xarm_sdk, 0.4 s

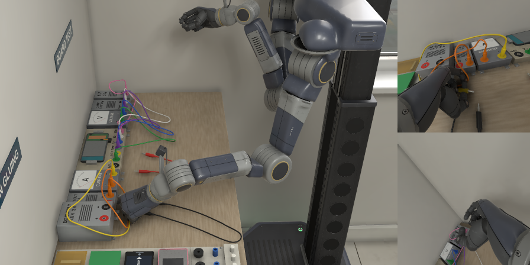R 434 -195 332, 89 19 -42, 21 -98 0, 10, tips 18 29 107, 18 65 108, 7 43 74, -10 40 66, -21 39 59. L 567 346 -4, 6 -41 -91, -98 -19 2, 0, tips 16 -37 105, 26 -55 106, 6 -44 70, -9 -40 61, -21 -39 56. Base. Camera 433 1468 999, -3 -83 -55, -100 3 1
right.set_servo_cartesian([434.1, -194.7, 331.7, -179.9, -65.1, 12.1])
right.set_gripper_position(91)
right.move_thumb(17.7, 29.0, 106.6)
right.move_index(17.8, 65.3, 107.7)
right.move_middle(6.6, 43.2, 74.3)
right.move_ring(-9.7, 40.0, 66.2)
right.move_little(-21.4, 39.4, 59.3)
left.set_servo_cartesian([567.2, 345.8, -3.7, 178.6, -24.6, -78.3])
left.set_gripper_position(0)
left.move_thumb(16.1, -36.6, 105.0)
left.move_index(25.8, -54.5, 106.0)
left.move_middle(6.4, -43.7, 69.8)
left.move_ring(-9.4, -40.1, 61.4)
left.move_little(-20.8, -39.4, 55.7)
base.move(0.0, 0.0, 0.0)

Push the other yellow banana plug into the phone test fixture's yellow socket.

right.set_servo_cartesian([434.6, -194.6, 331.6, -180.0, -65.0, 12.1])
right.move_thumb(17.7, 28.7, 106.6)
right.move_index(17.8, 65.2, 107.7)
right.move_middle(6.6, 43.3, 74.4)
right.move_little(-21.2, 39.3, 58.6)
left.set_servo_cartesian([567.9, 346.0, 13.2, 178.7, -24.7, -78.4])
left.move_thumb(18.0, -41.6, 103.5)
left.move_index(19.5, -50.1, 104.2)
left.move_middle(6.4, -43.7, 64.9)
left.move_ring(-10.4, -41.0, 57.0)
left.move_little(-20.9, -40.5, 53.2)
base.move(0.1, 0.1, 0.0)
